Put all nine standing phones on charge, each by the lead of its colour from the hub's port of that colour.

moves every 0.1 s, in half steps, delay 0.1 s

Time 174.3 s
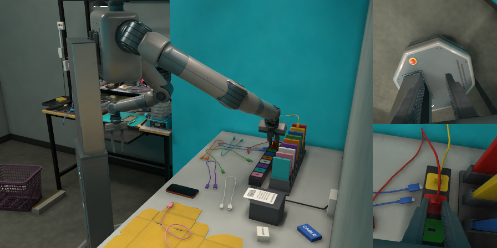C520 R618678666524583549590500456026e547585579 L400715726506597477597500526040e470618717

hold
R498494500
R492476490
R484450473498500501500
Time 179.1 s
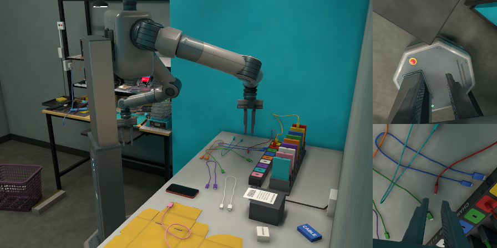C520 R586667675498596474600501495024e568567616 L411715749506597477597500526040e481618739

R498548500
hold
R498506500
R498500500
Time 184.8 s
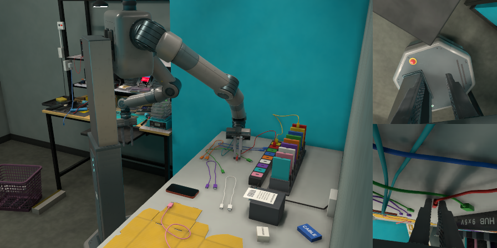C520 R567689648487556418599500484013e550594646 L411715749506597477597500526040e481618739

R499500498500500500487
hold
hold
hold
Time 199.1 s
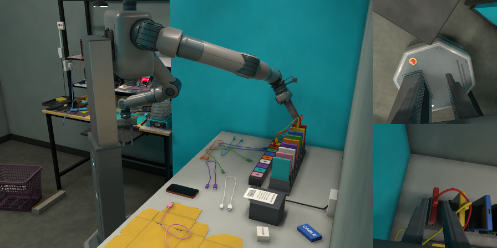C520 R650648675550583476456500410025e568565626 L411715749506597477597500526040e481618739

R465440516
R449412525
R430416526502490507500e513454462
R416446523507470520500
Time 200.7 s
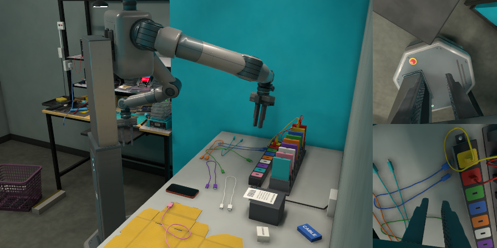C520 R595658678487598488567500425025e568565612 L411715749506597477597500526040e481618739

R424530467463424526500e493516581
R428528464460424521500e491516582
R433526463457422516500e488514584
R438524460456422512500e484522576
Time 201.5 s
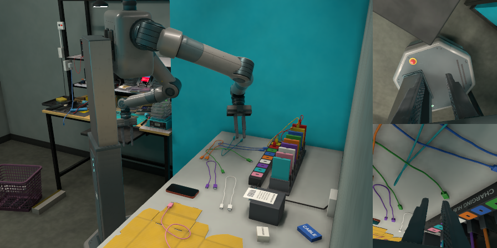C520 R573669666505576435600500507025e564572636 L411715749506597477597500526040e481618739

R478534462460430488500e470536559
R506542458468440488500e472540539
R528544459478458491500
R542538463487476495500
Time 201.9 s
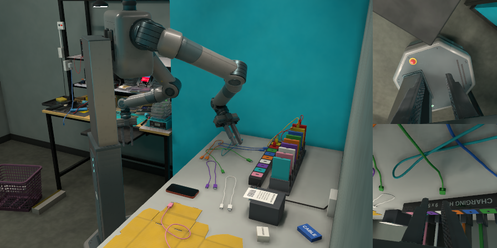C520 R571675659537559428589500545025e559578645 L411715749506597477597500526040e481618739

R537528474
hold
R510504494
hold
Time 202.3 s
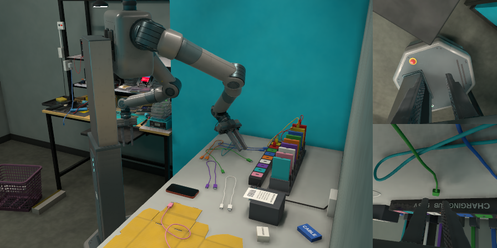C520 R577680655543556429586501552025e558581645 L411715749506597477597500526040e481618739

hold
R509506481502498500500
R519514463502496500500
R530524445500494500500
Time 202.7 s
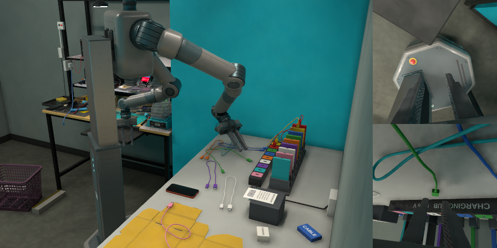C520 R578680654543556429585500552025e558581645 L411715749506597477597500526040e481618739

R532532442500494500500
R523538454500494500500
R512538474
R503528488
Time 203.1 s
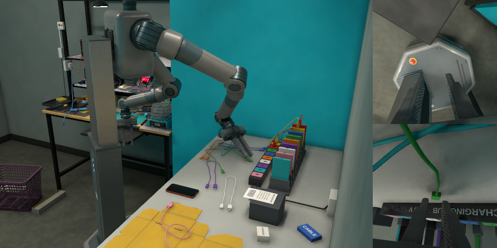C520 R583686646545556431584501555025e559583639 L411715749506597477597500526040e481618739

hold
hold
hold
R498500500500500500475
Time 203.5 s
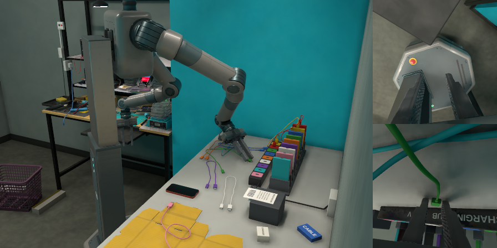C520 R583689645546556431583500555025e557585638 L411715749506597477597500526040e481618739

hold
hold
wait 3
R498476500
R498448500504502501500
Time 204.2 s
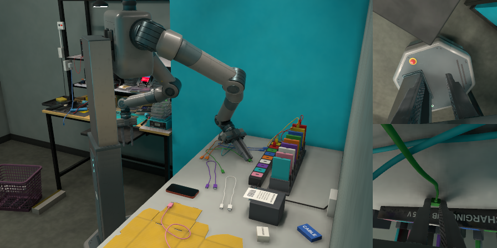C520 R583689645546556431583500555016e557585639 L411715749506597477597500526040e481618739

R495412505515510508500
R487394509527522515500
R479398518544536523500
R475416527557546528500
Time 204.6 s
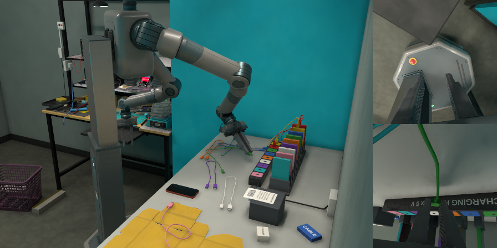C520 R582677646541562433586500552016e563575631 L411715749506597477597500526040e481618739

R475432535568552526500
R476444540573554524500
R480448542576556518500
R486448542579556513500
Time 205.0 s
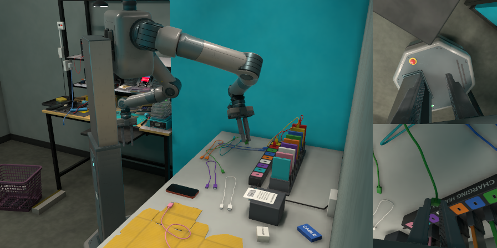C520 R578665651513587453597499526016e568562610 L411715749506597477597500526040e481618739

R503446538581554505500e466474340
R519450533582552499500e454482341
R530476538582550493500e444502357
R532506547581550487500
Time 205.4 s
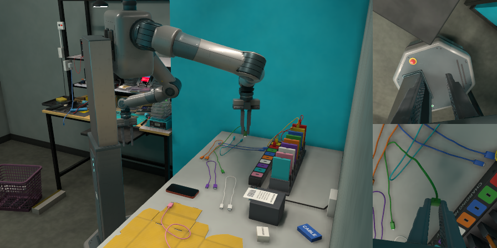C520 R578657657500600495600499495016e564558583 L411715749506597477597500526040e481618739

R537534552581550480500
R544552548576548475500
R568566518558536479500
R594574485538522487500
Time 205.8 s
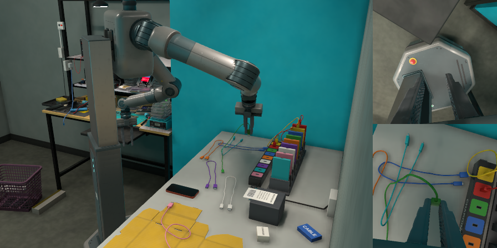C520 R585661665514592537594499466016e553565565 L411715749506597477597500526040e481618739

R617564456
R625546443507506496500
R609522448e523484526
R582508460e519488523
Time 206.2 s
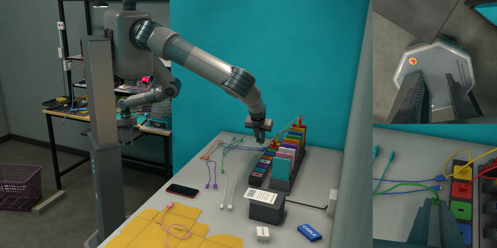C520 R602672661523583550590501457016e551569565 L411715749506597477597500526040e481618739

R547500476
hold
hold
R500498500
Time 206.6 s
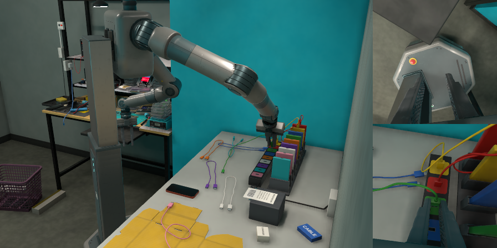C520 R613673655524583550590500456016e553568567 L411715749506597477597500526040e481618739

hold
hold
hold
R496496501
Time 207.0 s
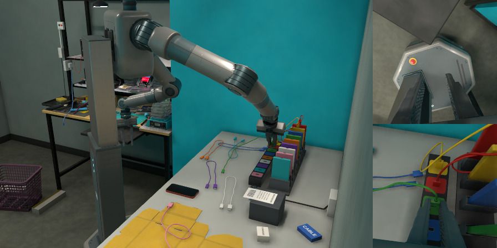C520 R613673655524583550590500456016e553568567 L411715749506597477597500526040e481618739

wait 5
R498498501
hold
hold
hold
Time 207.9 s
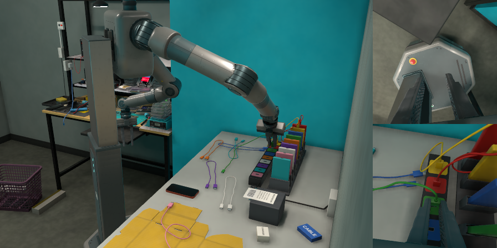C520 R613673655524583550590500456016e553568567 L411715749506597477597500526040e481618739

R495498503
R495504505
R495508505
R497512505
R497512503
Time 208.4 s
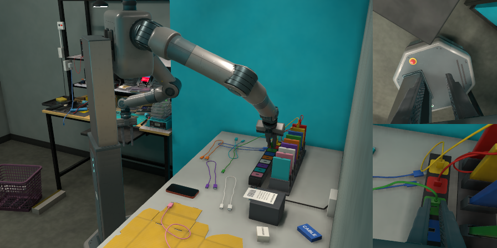C520 R613674656524583550590500456016e553568568 L411715749506597477597500526040e481618739

R498516501
R496518501
R496524501
R496524501
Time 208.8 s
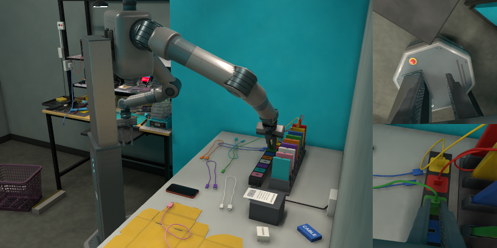C520 R613677656525583550590500456016e553570569 L411715749506597477597500526040e481618739

R494522499
R494520499
hold
hold
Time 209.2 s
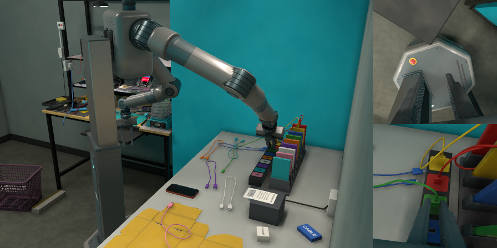C520 R613678656525582551590500456016e553572569 L411715749506597477597500526040e481618739

hold
R494506499
R494498499
R494494501
hold
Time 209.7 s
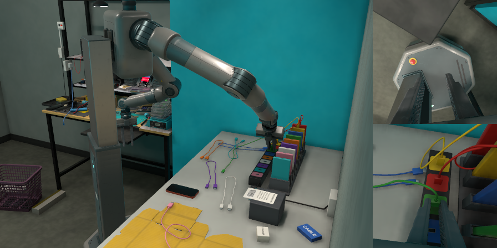C520 R613678656525583550590500456016e553572569 L411715749506597477597500526040e481618739

hold
hold
R494494501500500500510
R494494501500500500508
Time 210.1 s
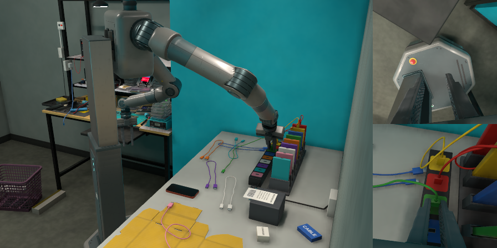C520 R613678656524583550590500456016e553571569 L411715749506597477597500526040e481618739

hold
R496496499
R496494499
R493478488
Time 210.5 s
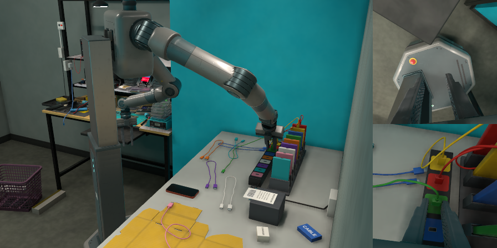C520 R613678656524583550590500456024e553571569 L411715749506597477597500526040e481618739

R484454473
R468424453495500503500
R447410438486502507500
R415434434464504520500
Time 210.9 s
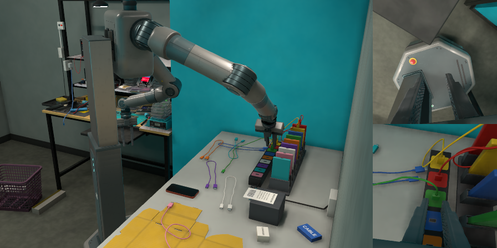C520 R610670650524584549590500456024e551567563 L411715749506597477597500526040e481618739

R392472435441506531500e518450502
R384502433425504540500
R390508428416500542500
R390502428414496543500
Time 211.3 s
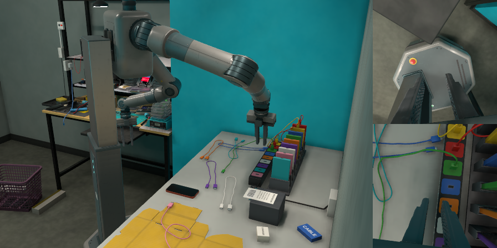C520 R593665639509598519588501453024e552557559 L411715749506597477597500526040e481618739

R388494436413494545500
R382488453411494545500e562518644
R378488469411496545500e557534668
R375492482411498545500e543554683
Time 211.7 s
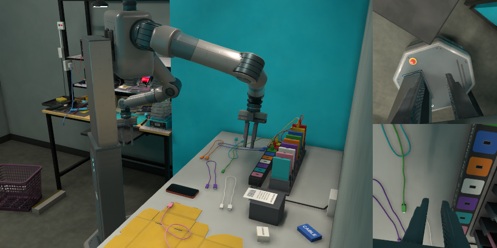C520 R575665629485594470589500455024e561558576 L411715749506597477597500526040e481618739

R379502492414498543500
R396536498426498536500
R420568499444498528500
R451580499468500515500
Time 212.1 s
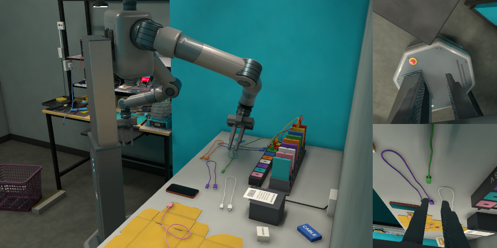C520 R556668627467565432590500456024e566569605 L411715749506597477597500526040e481618739

R476572498484500506500
R490546500
hold
hold
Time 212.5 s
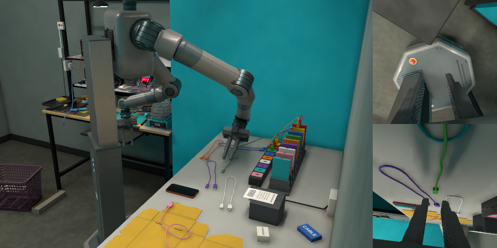C520 R552679627463555425590500456024e561582618 L411715749506597477597500526040e481618739

hold
hold
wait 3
R500500498
hold
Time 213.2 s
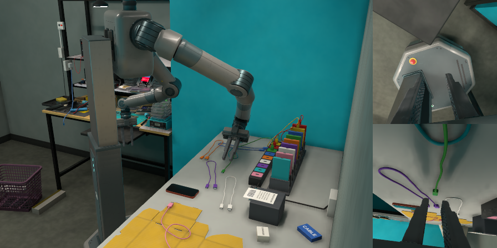C520 R552680627464556425590500456024e561583618 L411715749506597477597500526040e481618739

hold
R498498500
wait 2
R488504483500498500500
R478512464500496500500
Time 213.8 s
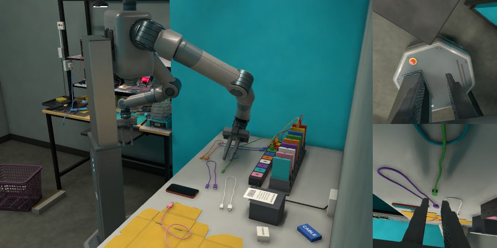C520 R552680627464556425590500456024e561583618 L411715749506597477597500526040e481618739

R470524445500494500500
R467532441502494500500e493510468
R474536455500494500500
R486536474
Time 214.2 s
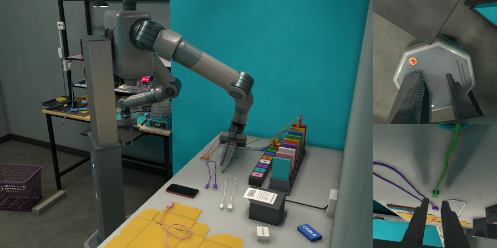C520 R548684618466556424591500459024e560584613 L411715749506597477597500526040e481618739

R494526490
hold
hold
hold
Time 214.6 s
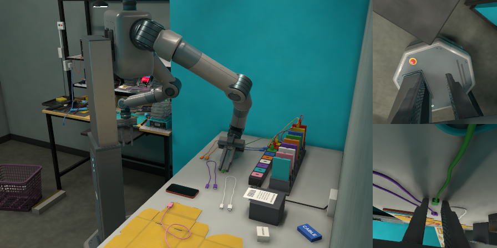C520 R547689616467555424592500460024e558587613 L411715749506597477597500526040e481618739

R498500500502500500476
hold
hold
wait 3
R496476501
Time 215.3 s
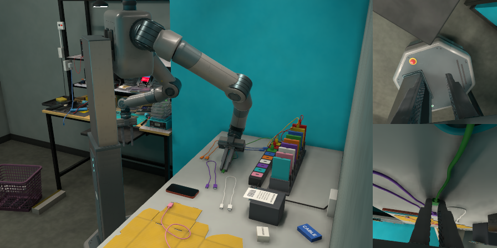C520 R547689616467556424592500460012e558587613 L411715749506597477597500526040e481618739

R498450501502500499500
R511416505509500496500
R527396508519502490500
R554388517539502483500e533384397
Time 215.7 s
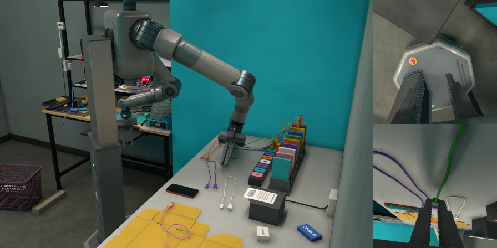C520 R548680617468559426592500461012e561582609 L411715749506597477597500526040e481618739

R578390527557502475500e521370369
R597396533571502470500
R606402540578502467500
R611408543580502466500
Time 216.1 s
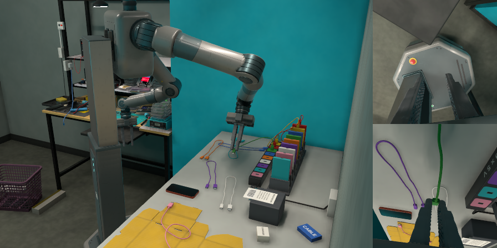C520 R561662621478584450592500460012e565561588 L411715749506597477597500526040e481618739

R613408545581502464500
R612406549581500464500
R611406553581500464500e428454380
R602414572579498463500
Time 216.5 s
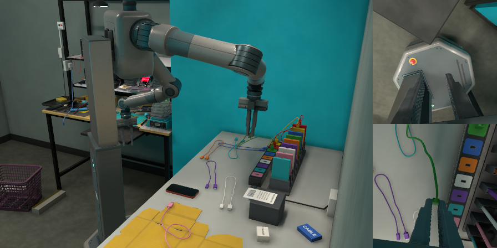C520 R580647629497600495591501459012e556548562 L411715749506597477597500526040e481618739

R600428588577500463500
R606462591572504466500
R619498578565508468500
R630530531546508478500
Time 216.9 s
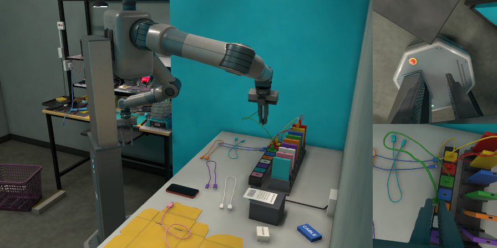C520 R598637642516592537591500459012e547545549 L411715749506597477597500526040e481618739

R633544487
R628540455510504494500e524528537
R616530445
R594518452500502498500
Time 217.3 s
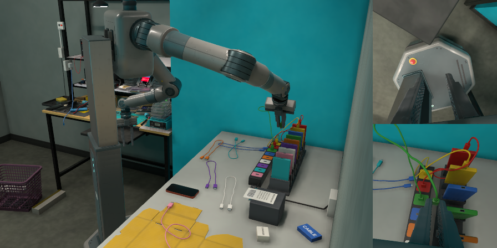C520 R620643641523583550590501457012e548551552 L412715749506597477597500526040e481618739

R568508467
R538504480
R516502492
hold
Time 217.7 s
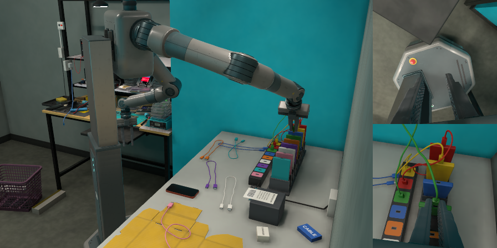C520 R632644635524583550590500456012e551554557 L411715749506597477597500526040e481618739

hold
hold
hold
hold
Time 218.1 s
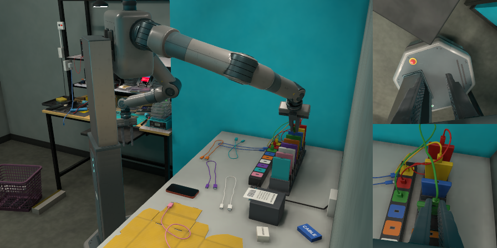C520 R632645635524583550590500456012e551555557 L411715749506597477597500526040e481618739

hold
hold
R498496501
hold
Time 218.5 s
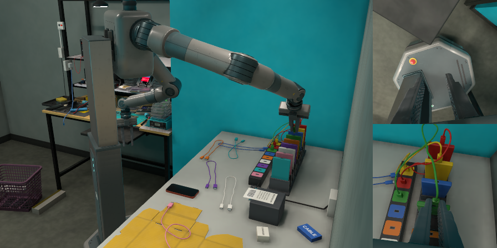C520 R632645635524583550590500456012e551555557 L411715749506597477597500526040e481618739

R497494503
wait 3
R496498501
R496504501
R496510501
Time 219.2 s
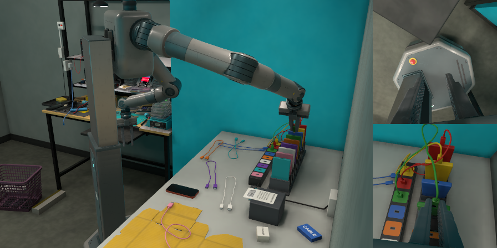C520 R632644635524583550590500456012e551554557 L411715749506597477597500526040e481618739

R496514501
R496516501
R496516501
R498520501
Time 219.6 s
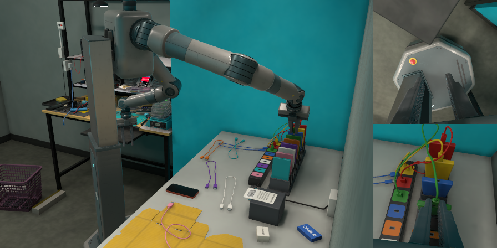C520 R632647635524583550590500456012e551556558 L411715749506597477597500526040e481618739

R496524499
R496526499
R494528499
R494526499
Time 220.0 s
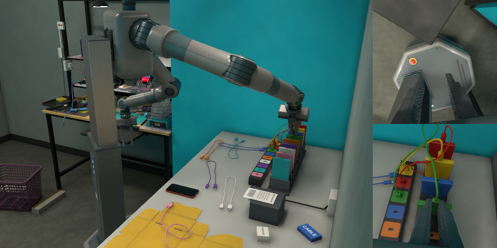C520 R632648635525582552590500456012e551557558 L411715749506597477597500526040e481618739

hold
hold
R492516498
hold
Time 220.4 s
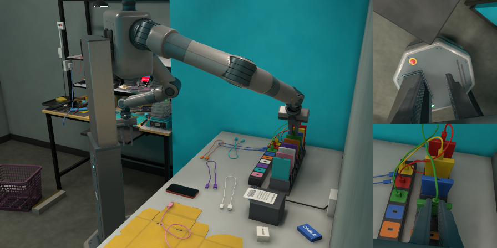C520 R632649635525582552590500456012e551558558 L411715749506597477597500526040e481618739

hold
hold
R494508501
R494500501
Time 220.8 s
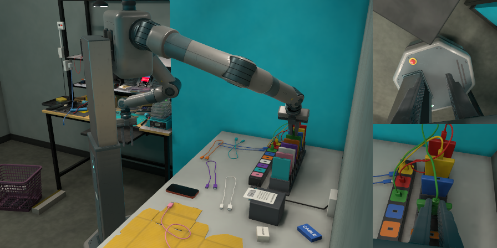C520 R632649635525582551590500456012e551558558 L411715749506597477597500526040e481618739

R494498501
hold
hold
hold
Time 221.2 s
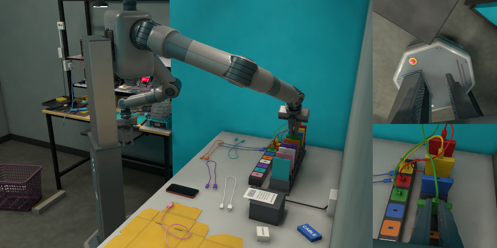C520 R632649635525583550590500456012e551557558 L412715749506597477597500526040e481618739

R494498501500500500513
hold
hold
hold
